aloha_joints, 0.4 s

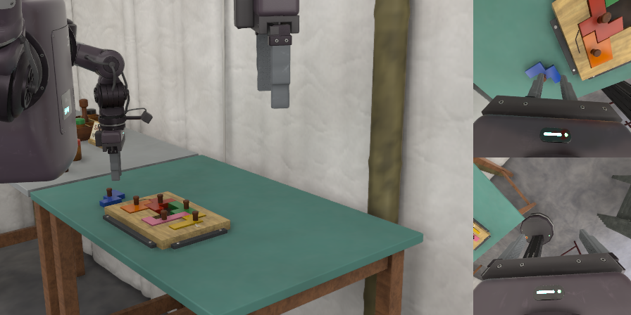R joints -13 147 32 103 -80 54 132, 430 -274 432, 0 0 -100, 0 -100 0, 110. L joints 81 129 -105 114 -68 -3 -108, 149 554 81, 0 -1 -100, -2 -100 1, 33. Torso joints 751. Base. Camera 309 -1069 573, 9 96 -27, 99 -10 -2
[1.422, 2.254, -1.831, 1.987, -1.188, -0.054, -1.878, 0.30, -0.232, 2.559, 0.560, 1.803, -1.398, 0.948, 2.308, 1.00, 0.751, 0.000, 0.000, 0.000]

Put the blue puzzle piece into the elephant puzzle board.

[1.412, 2.293, -1.877, 1.928, -1.131, -0.048, -1.978, 0.30, -0.235, 2.559, 0.560, 1.803, -1.396, 0.946, 2.309, 1.00, 0.751, 0.000, 0.000, 0.000]
